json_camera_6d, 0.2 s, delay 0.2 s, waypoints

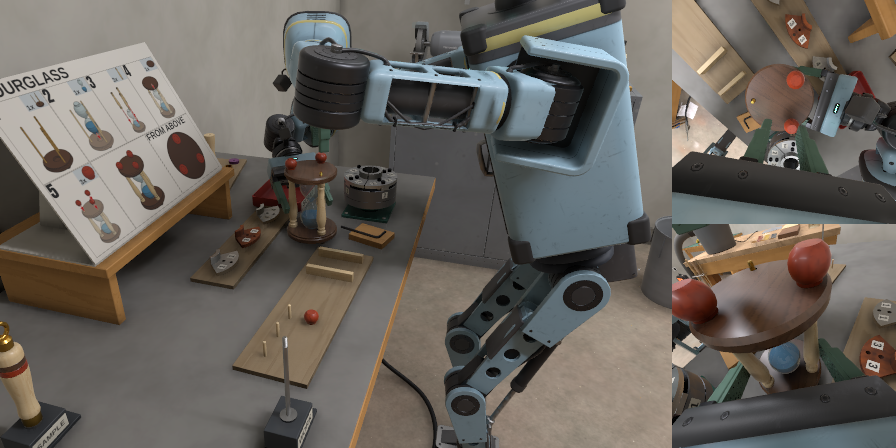R -62 -46 1126, 35 80 -49, -92 18 -35, 88. L -33 -167 1069, -1 88 48, -36 -45 82, 34. Base. Camera 559, 1 -88 -47
{"right": {"position": [-0.062, -0.046, 1.126], "rotation": [0.195, -0.569, -0.799, -0.917, 0.184, -0.354], "gripper": 0.088}, "left": {"position": [-0.033, -0.167, 1.069], "rotation": [-0.933, 0.162, -0.323, -0.361, -0.448, 0.818], "gripper": 0.034}, "base": [0.000, 0.000, 0.000]}

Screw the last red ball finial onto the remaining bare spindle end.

{"right": {"position": [-0.062, -0.046, 1.127], "rotation": [0.198, -0.575, -0.794, -0.913, 0.185, -0.362], "gripper": 0.081}, "left": {"position": [-0.034, -0.109, 1.002], "rotation": [-0.930, 0.167, -0.329, -0.369, -0.445, 0.816], "gripper": 0.034}, "base": [0.000, 0.000, 0.000]}
